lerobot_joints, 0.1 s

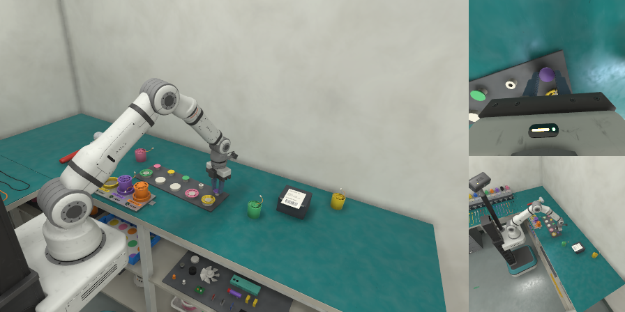R joints 18 47 91 0 42 1, 623 -182 38, -1 0 -100, -31 -95 0, 32. Torso joints 499. Base. Camera -338 -671 807, 80 35 -48, 43 -90 7
{"j1.pos": 17.9, "j2.pos": 47.2, "j3.pos": 91.1, "j4.pos": -0.2, "j5.pos": 42.1, "j6.pos": 0.5, "grip.pos": 30, "t1.pos": 498.8, "forward.pos": 0.0, "left.pos": 0.0, "turn_left.pos": 0.0}

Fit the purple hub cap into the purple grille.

{"j1.pos": 17.9, "j2.pos": 47.3, "j3.pos": 91.1, "j4.pos": -0.2, "j5.pos": 42.1, "j6.pos": 0.5, "grip.pos": 0, "t1.pos": 498.8, "forward.pos": 0.0, "left.pos": 0.0, "turn_left.pos": 0.0}
